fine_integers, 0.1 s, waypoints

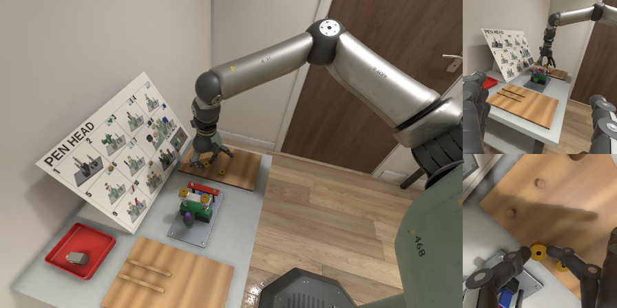R 612 -282 53, 1 0 -100, -60 -80 -1, 18, tips 0 -20 144, 23 92 138, 0 15 146, -23 93 137. L 445 313 225, 34 -94 -7, -94 -35 6, 126, tips 0 76 145, 23 -74 147, 0 -74 147, -23 -74 147. Base. Camera 435 167 642, 14 -65 -74, -96 -27 7
61158,-28198,5323,-29780,9876,-226,1758,0,-2009,14423,2303,9187,13804,0,1519,14590,-2303,9250,13721,44470,31276,22515,15416,-10075,13763,12610,0,7574,14486,2303,-7409,14653,0,-7409,14653,-2303,-7409,14653,0,0,0

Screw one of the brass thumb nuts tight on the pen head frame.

61528,-23333,10520,-29791,9880,-203,349,0,-763,13959,2303,9063,13910,0,-288,13847,-2303,8270,14279,44399,31225,22549,15318,-10182,13658,12610,0,7576,14485,2303,-7410,14652,0,-7410,14652,-2303,-7410,14652,-24,-3,-8
